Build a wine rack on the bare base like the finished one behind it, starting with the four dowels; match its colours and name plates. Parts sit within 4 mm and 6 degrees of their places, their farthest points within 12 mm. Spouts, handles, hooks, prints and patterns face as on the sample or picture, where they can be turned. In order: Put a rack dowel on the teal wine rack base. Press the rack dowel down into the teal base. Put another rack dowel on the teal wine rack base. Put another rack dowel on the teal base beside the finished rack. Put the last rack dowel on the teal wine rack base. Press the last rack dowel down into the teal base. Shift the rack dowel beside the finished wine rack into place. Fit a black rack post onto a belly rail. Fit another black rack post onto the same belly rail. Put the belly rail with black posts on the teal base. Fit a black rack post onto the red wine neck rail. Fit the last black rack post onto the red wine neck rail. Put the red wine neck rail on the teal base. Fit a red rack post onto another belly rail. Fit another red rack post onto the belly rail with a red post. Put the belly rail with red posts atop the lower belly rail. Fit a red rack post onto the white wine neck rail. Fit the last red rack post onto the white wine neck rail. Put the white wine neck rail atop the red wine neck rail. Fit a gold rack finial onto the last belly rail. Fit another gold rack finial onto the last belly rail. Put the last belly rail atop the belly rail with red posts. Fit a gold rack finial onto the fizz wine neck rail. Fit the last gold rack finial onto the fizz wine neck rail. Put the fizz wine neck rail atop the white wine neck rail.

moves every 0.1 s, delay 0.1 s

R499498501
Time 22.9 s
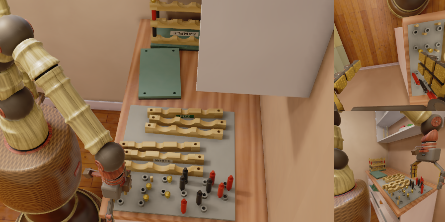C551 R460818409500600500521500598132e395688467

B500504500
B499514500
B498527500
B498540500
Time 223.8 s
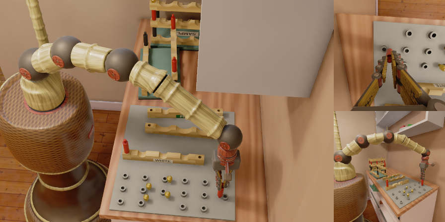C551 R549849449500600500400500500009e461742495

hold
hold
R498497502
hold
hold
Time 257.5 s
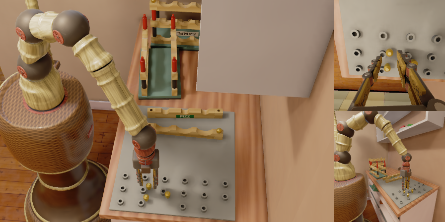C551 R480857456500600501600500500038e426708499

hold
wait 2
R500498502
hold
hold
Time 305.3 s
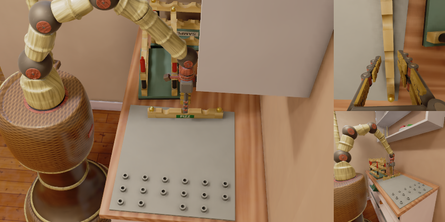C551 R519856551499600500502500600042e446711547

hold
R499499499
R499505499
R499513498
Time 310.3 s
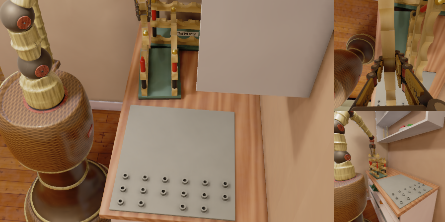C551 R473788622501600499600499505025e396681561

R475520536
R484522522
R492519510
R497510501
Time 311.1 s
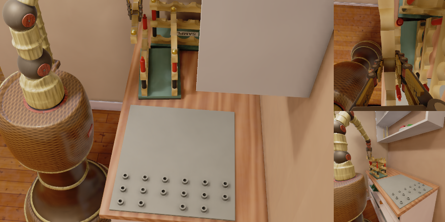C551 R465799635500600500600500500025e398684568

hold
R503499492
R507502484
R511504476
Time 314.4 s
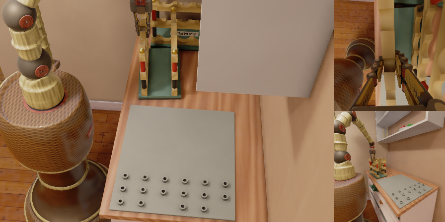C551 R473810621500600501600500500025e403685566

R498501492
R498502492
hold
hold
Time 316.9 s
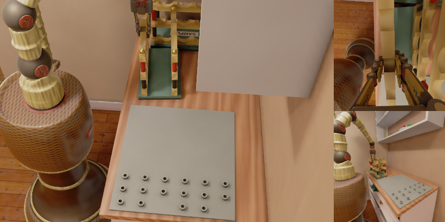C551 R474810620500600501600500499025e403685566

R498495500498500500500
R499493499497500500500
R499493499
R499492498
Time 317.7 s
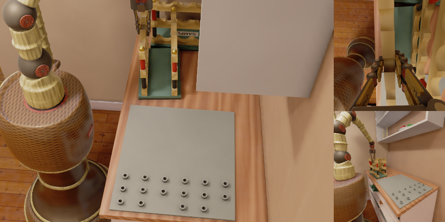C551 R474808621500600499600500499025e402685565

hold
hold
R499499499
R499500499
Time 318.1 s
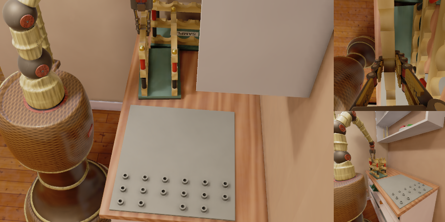C551 R474808621499600498600500499025e402685566

R498502499
R498501500
R498500500
R499498499
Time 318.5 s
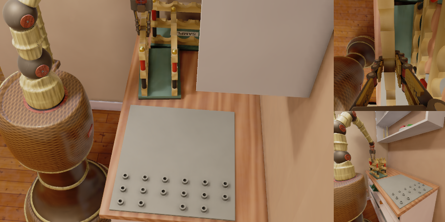C551 R474809621500600497600500499025e403685566

hold
hold
hold
R499499499500500499500
R499500499501500499500
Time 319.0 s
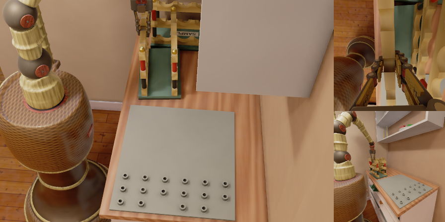C551 R474809621500600498600500500025e403685566

R498500499501500500500
R498500499501500500500
R499500499501500500500
hold
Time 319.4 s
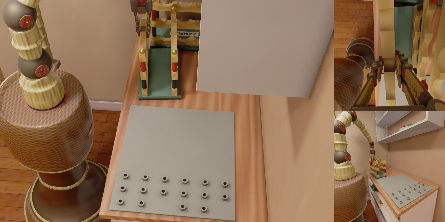C551 R474810620500600500600500500025e402685566

hold
R498498501
R498498502
R498498503500500500500
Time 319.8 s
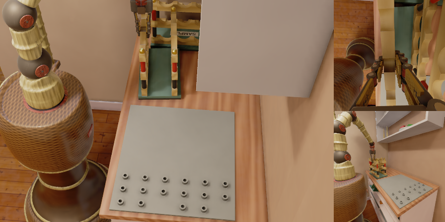C551 R474810621500600500600500500025e403685566

R499498504500500500500
R499499503
R499499501499500500500
hold
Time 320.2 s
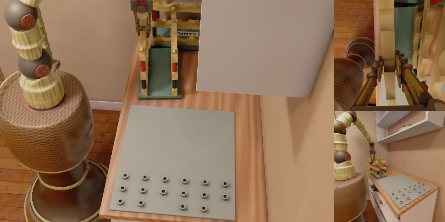C551 R474811622500600498600500500025e403686567

hold
hold
R498498498499500499500
R498499496
R497501495
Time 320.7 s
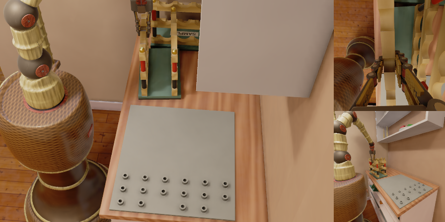C551 R474811622500600498600500500025e404686568

R497502494
R497505496
R498507497500500501500
R498505498
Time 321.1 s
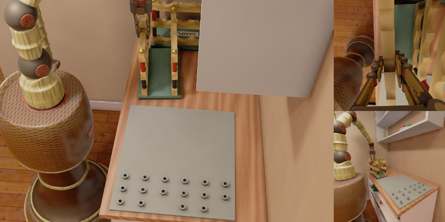C551 R473813621501600497600499500026e403686567

hold
R498504498499500500500
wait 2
R498501499
R498499499500500500510
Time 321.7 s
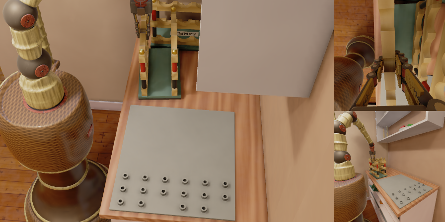C551 R473813620500600497600500500025e404686568

R498498499500500500509
hold
hold
hold
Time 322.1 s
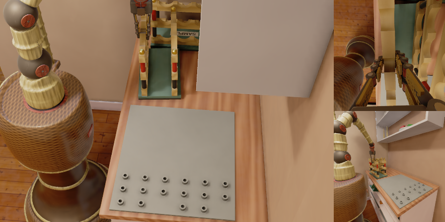C551 R473813620500600497600500500031e404686567

hold
R499497499500500499540
R499490499500500499540
R498481499500500500540
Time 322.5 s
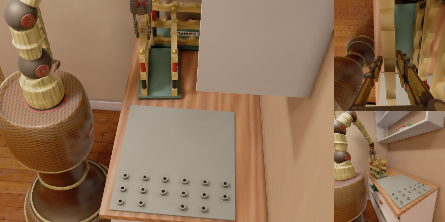C551 R473812620500600497600500500035e403686567

R497476500500500500540
R494476500500500500540
R484474501500500500540
R473472501500500500534
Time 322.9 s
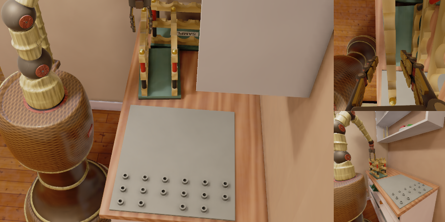C551 R472803621500600497600500500061e400684565

R467474502
R467478502
R472482502
R475485502
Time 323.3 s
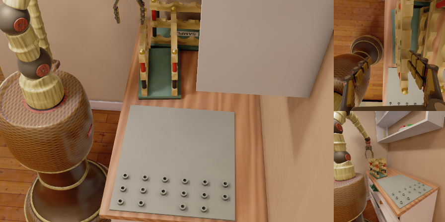C551 R459793622501600497600499500090e390680559

R471485502
R466484502
R470489501
R480498501
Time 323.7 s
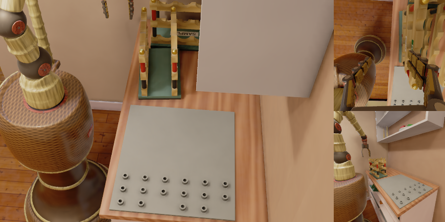C551 R447787623501600497600499500090e382678553

R491502500
hold
hold
R498498499
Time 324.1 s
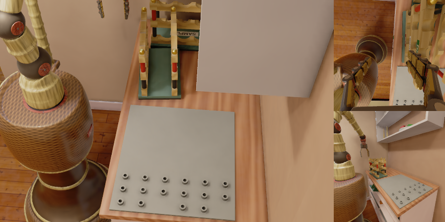C551 R443788624500600497600500500090e380678552

hold
hold
R498498499
hold
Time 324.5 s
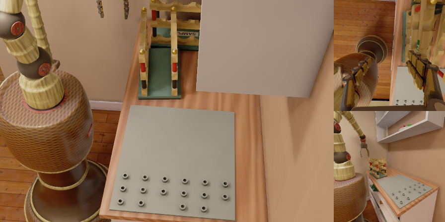C551 R443788623500600497600500500090e380678552

hold
hold
hold
hold
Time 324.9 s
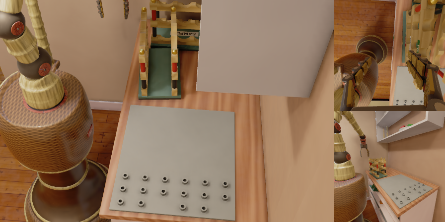C551 R443788623500600497600500500090e380678552

hold
hold
hold
hold
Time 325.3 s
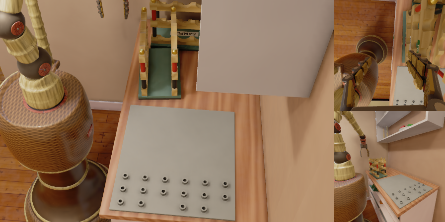C551 R443788623500600497600500500090e380678552

done
